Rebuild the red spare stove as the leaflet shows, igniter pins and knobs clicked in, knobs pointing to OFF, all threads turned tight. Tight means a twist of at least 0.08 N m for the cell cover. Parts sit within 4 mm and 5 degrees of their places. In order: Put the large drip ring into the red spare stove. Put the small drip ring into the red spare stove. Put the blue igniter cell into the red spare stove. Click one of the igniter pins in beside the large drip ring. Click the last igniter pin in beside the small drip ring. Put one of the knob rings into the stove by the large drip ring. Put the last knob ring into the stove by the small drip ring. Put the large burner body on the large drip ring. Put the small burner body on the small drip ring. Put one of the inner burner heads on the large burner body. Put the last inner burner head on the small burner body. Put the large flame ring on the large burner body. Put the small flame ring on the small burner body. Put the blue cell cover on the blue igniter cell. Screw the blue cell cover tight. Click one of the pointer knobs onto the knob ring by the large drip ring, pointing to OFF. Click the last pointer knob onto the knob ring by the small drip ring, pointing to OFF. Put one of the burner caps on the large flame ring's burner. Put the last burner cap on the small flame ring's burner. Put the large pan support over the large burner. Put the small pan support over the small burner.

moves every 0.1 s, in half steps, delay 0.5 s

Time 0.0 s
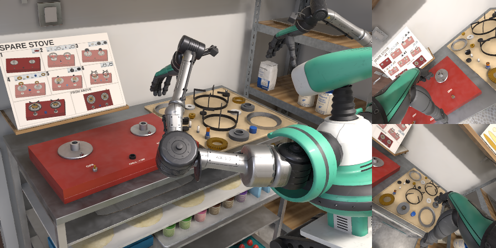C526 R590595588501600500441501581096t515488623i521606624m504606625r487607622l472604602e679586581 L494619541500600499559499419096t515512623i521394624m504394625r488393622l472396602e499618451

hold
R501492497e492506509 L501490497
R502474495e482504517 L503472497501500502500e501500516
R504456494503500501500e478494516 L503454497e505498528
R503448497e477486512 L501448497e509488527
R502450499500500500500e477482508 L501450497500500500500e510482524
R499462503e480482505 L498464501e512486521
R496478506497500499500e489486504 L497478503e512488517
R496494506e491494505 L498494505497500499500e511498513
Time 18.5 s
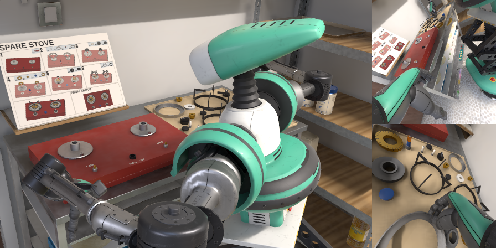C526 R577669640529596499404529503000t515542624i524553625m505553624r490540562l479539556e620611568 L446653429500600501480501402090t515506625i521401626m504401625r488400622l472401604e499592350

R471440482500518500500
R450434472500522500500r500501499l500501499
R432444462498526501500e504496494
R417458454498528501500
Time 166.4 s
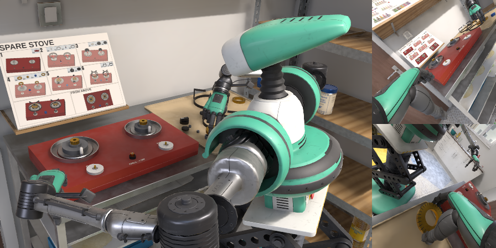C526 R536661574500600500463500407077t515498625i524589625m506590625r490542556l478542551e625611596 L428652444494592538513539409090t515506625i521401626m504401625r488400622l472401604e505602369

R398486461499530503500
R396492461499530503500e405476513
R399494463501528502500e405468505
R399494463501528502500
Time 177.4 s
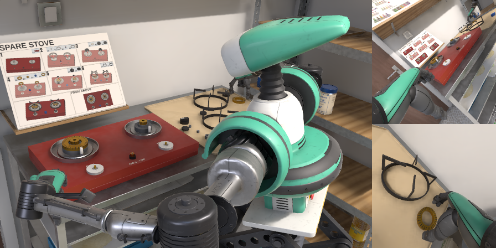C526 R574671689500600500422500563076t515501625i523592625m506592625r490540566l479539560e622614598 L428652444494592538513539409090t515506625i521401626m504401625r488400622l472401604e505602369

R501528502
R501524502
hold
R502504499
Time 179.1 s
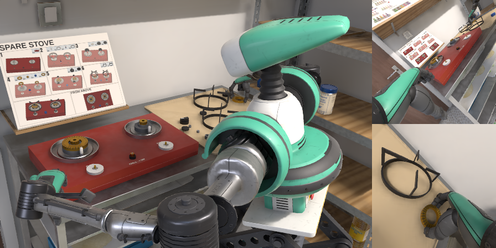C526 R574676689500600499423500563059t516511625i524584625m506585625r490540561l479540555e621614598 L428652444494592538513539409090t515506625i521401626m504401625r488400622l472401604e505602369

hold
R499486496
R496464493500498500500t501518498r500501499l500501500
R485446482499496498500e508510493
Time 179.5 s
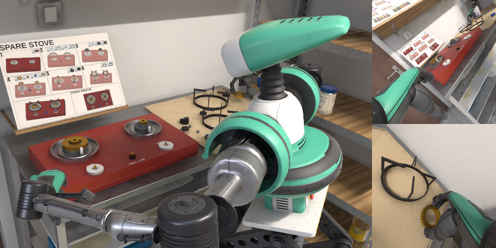C526 R574670689500600500423500563058t515510624i524583625m506583625r491540558l479540553e622614598 L428652444494592538513539409090t515506625i521401626m504401625r488400622l472401604e505602369

R470436468501496497500e517512488
R454438450502496499500
R441450433500496500500
R433462426500494500500
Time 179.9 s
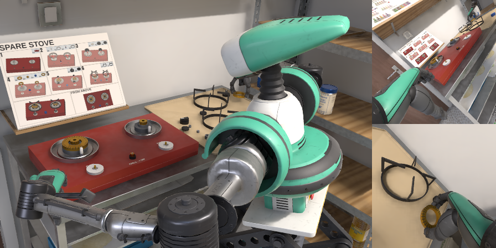C526 R574669689500600500423500563058t515510624i524583625m506583625r490541557l478541551e622614597 L428652444494592538513539409090t515506625i521401626m504401625r488400622l472401604e505602369

R429472423500494500500
R427482421500496500500
R426488419500496500500e503506497
R425492418498494501500e498504501
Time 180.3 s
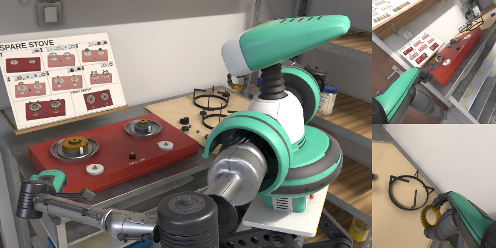C526 R568657682501600501421500561058t515510624i524583626m506583625r490542556l478542551e626615595 L428652444494592538513539409090t515506625i521401626m504401625r488400622l472401604e505602369

R426492419498494501500e495500504
R426492419500494500500
R426496419500494500500
R424494420500494500500
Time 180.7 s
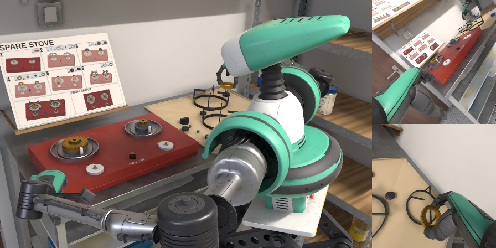C526 R553650666501600502419500558058t515510624i524583626m506583625r490542556l478542551e630616592 L428652444494592538513539409090t515506625i521401626m504401625r488400622l472401604e505602369

R425494418500494500500
R425494418500494500500
R426494419500494500500
R428494419500496500500
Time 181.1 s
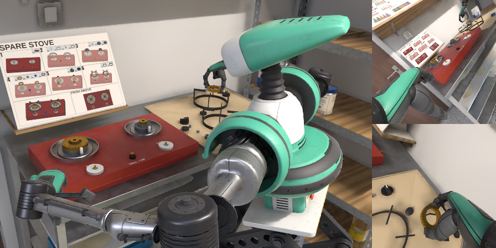C526 R537649648501600502417500555058t515510624i524583626m506583625r490542556l478542551e629616593 L428652444494592538513539409090t515506625i521401626m504401625r488400622l472401604e505602369

R428494419500496500500
R425494418500494500500
R425494418501494502500
R425494418501494502500e422466520
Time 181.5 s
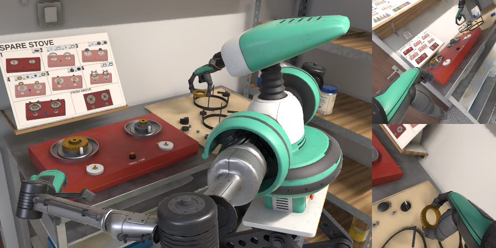C526 R520648630501600503414500552058t515510624i524583626m506583625r490542556l478542551e622612597 L428652444494592538513539409090t515506625i521401626m504401625r488400622l472401604e505602369

R426494419500494500500e415460516
R428492419502496499500e410462508
R428496419502496499500e408468502
R426494419501494502500e407470494
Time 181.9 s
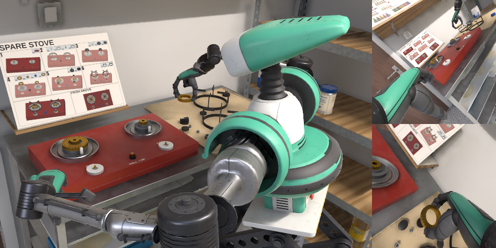C526 R504647612501600503413500548058t515510624i524583626m506583625r490542556l478542551e610607603 L428652444494592538513539409090t515506625i521401626m504401625r488400622l472401604e505602369

R428496419501494502500e407474487
R436502424501496502500e412478483
R445510436500496500500
R462518456
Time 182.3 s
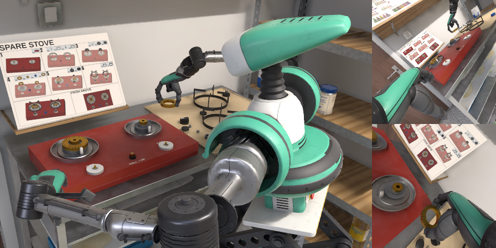C526 R488646594502600504411500545058t515510624i524583626m506583625r490542556l478542551e591599606 L428652444494592538513539409090t515506625i521401626m504401625r488400622l472401604e505602369

R482526479
R496524493
hold
R502502499
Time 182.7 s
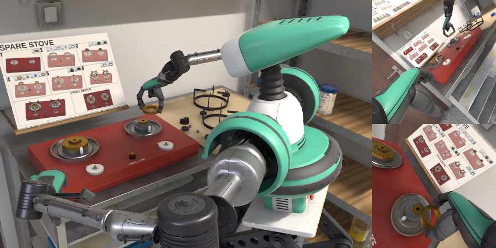C526 R472646577501600505409499542058t515510624i524583626m506583625r490542556l478542551e571593604 L428652444494592538513539409090t515506625i521401626m504401625r488400622l472401604e505602369

hold
hold
R503502503499500503500
R506506504
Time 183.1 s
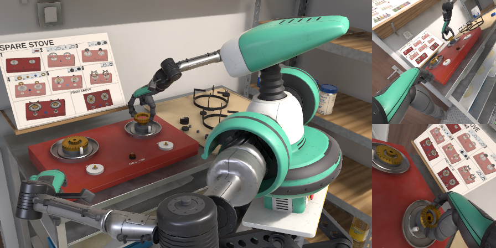C526 R467651571501600505409499541058t515510624i524583626m506583625r490542556l478542551e563593602 L428652444494592538513539409090t515506625i521401626m504401625r488400622l472401604e505602369

R503510503498500501500
R500512500
R499512498
R502512499i499491499m500490497r500501499
R502512499
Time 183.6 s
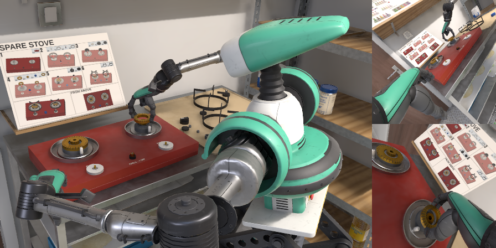C526 R467651571501600505409499541058t515510624i524583626m506583625r490542556l478542551e564594602 L428652444494592538513539409090t515506625i521401626m504401625r488400622l472401604e505602369

R500510500
hold
R500500500
hold
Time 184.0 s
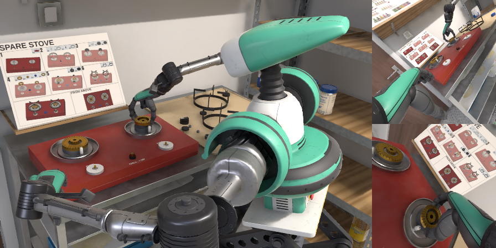C526 R468654571500600504409499541058t515510624i524583626m506583625r490542556l478542551e564595602 L428652444494592538513539409090t515506625i521401626m504401625r488400622l472401604e505602369

hold
R502502499
R500506500t501514499i500494500m500493499
Rt500505500i500498500m500498500
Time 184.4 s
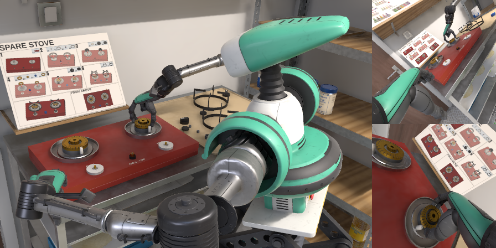C526 R468656571500600504409499541058t515510624i523582625m506583624r490543556l478542551e564596602 L428652444494592538513539409090t515506625i521401626m504401625r488400622l472401604e505602369

Rt500499500i500501500m500501500
R502500499t500499500i500501500m500501500
Rt500498500i500502500m500502500
Rt500498500i500502500m500502500
Rt500495500i500506500m500505500r500499501l500499501
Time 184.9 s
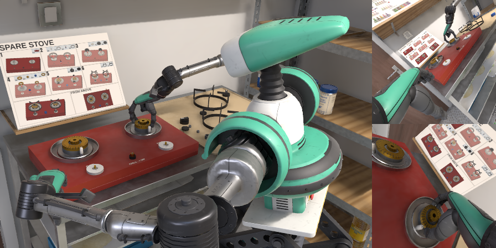C526 R468657571500600504409499541058t515509624i524583625m506583624r490543556l478542551e564597602 L428652444494592538513539409090t515506625i521401626m504401625r488400622l472401604e505602369

Rt500494500i500507500m500506500r500499502l500500503
Rt500496500i500505500r500499505l500499504
Rr500499504l501497504
R500496500t500503500i500497500m500497501r500499508l501498506
R504478501500496500500t500509500i500491500m500491501r500499506
R514460504500490500500t500512500i500488500m500488500
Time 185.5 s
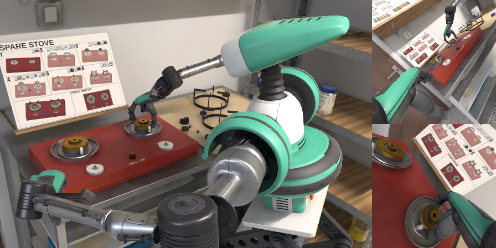C526 R468657571500600504409499541066t515506624i524587625m506587625r490543556l478542551e564597602 L428652444494592538513539409090t515506625i521401626m504401625r488400622l472401604e505602369

R541458514500482500500t500512500i500488500m500488500e555492513
R567468522500474500500t500509500i500495500m500495500e591498520
R587484527498468501500t500503500i500496500m500496500
R598496532498466501500t500502500
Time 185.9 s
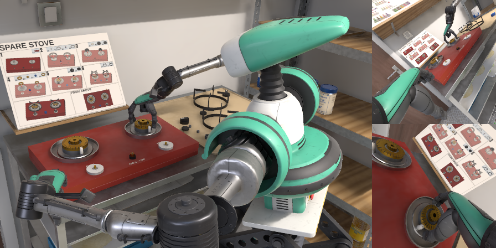C526 R468657571500600504409499541074t515502624i524591625m506591625r490541562l478539557e564597602 L428652444494592538513539409090t515506625i521401626m504401625r488400622l472401604e505602369

R602504533499466498500t500502500i500497500m500497500
R599506532499466498500t500501500i500499500m500499500
R599508532499464498500t500504500i500497500m500498500
R602508533499464498500t500501500i499500500m500501500
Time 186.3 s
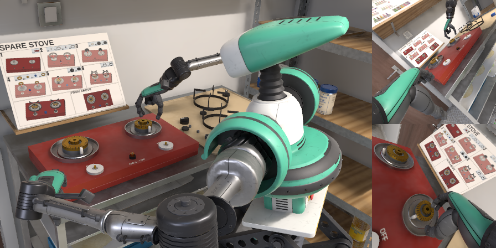C526 R476649574500600504404499528047t515516624i524578625m506577625r490540566l479539560e575595605 L428652444494592539513539409090t515506625i521401626m504401625r488400622l472401604e505602369

R602508533499466498500i500501500m500501500
R602508533499466498500t500499500i500501500m500501500
R601508531499464496500t500499500e579542446
R601508531499464496500e564542446
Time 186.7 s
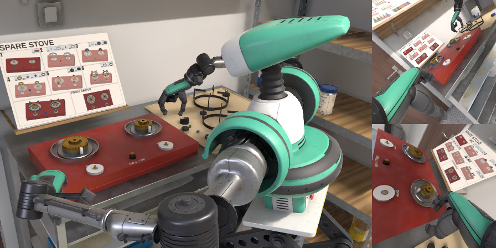C526 R497649580498600503400498503042t515518624i524575625m506575625r490540566l479539560e603604605 L428652444494592539513539409090t515506625i521401626m504401625r488400622l472401604e505602369

R600508534499464496500e552538448 Le502496499
R600510534499464496500e545532451
R601508531499464496500e536524456
R602512533499464496500
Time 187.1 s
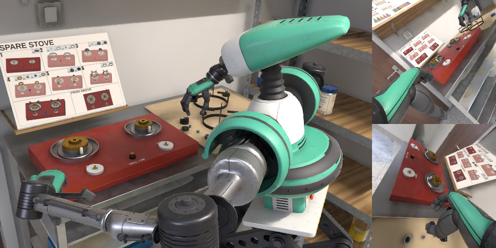C526 R519651587498600502403498477041t515519624i524575626m506575625r490540566l479539560e626613595 L428652444494592539513539409090t515506625i521401626m504401625r488400622l472401604e505602369

R600512534499464496500
R599518532499466496500
R595526531501466496500
R588534529501466496500e511508482
